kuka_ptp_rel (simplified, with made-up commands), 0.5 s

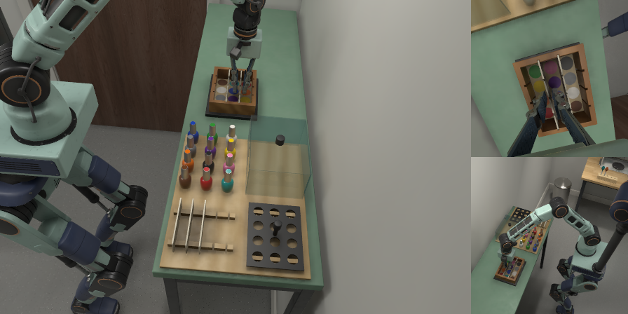R joints -21 40 15 88 -12 53 130, 504 287 50, 0 0 -100, -100 1 0, 16. Torso joints 334. Camera 482 -634 779, 2 65 -76, 100 5 7

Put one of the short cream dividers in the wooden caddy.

PTP_REL {A1 5.54, A2 -8.20, A3 2.22, A4 3.00, A5 1.49, A6 5.20, A7 -4.09}
